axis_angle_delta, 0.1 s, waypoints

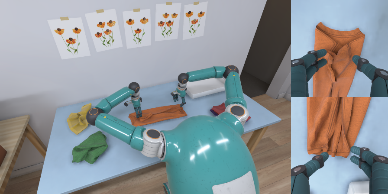R 489 -121 77, 13 0 -99, 98 16 13, 47, tips 0 -32 146, 12 32 147, -12 32 147. L 498 212 76, 8 -1 -100, 100 5 8, 55, tips 0 37 146, 12 -35 147, -12 -35 147. Base. Camera -324 360 843, 77 -21 -60, -30 -95 -6

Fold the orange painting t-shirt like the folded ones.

right position: -0.1 -0.8 -1.0; rotation: 0.16 0.71 -0.69 4.4; gripper: 5.3; thumb: 0.0 -0.3 0.0; index: 0.0 0.3 0.0; middle: 0.0 0.3 0.0
left position: 0.3 0.6 -1.1; rotation: -0.05 0.96 -0.27 1.9; gripper: 6.4; thumb: 0.0 0.3 0.0; index: 0.0 -0.4 0.0; middle: 0.0 -0.3 0.0
base: 0.0 0.0 0.0
